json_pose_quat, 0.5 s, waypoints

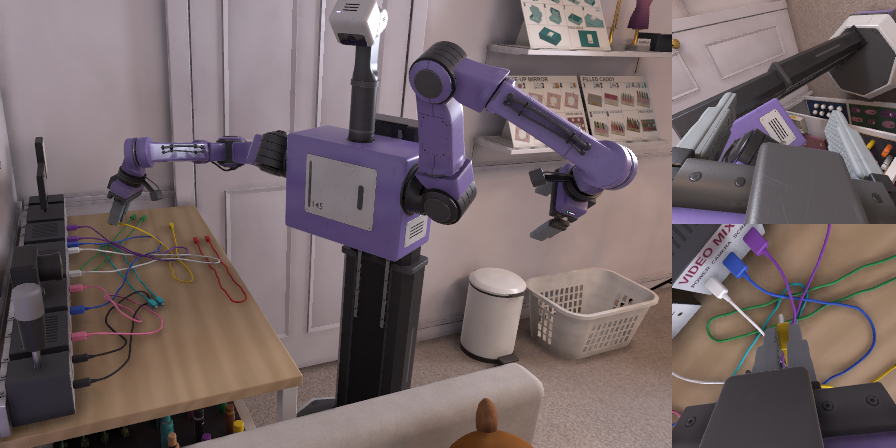R 337 -582 105, 17 -37 -92, -90 -43 1, 12. L 34 438 304, -47 -57 -67, 69 24 -69, 94. Base. Camera 1177 722 675, -77 -53 -36, -59 81 5
{"right": {"position": [0.337, -0.582, 0.105], "rotation": [0.113, 0.827, -0.523, 0.172], "gripper": 0.012}, "left": {"position": [0.034, 0.438, 0.304], "rotation": [0.064, -0.470, -0.785, 0.398], "gripper": 0.094}, "base": [0.000, 0.000, 0.000]}

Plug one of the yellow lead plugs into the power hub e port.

{"right": {"position": [0.435, -0.547, 0.094], "rotation": [0.065, 0.932, -0.297, 0.196], "gripper": 0.000}, "base": [0.000, 0.000, 0.001]}
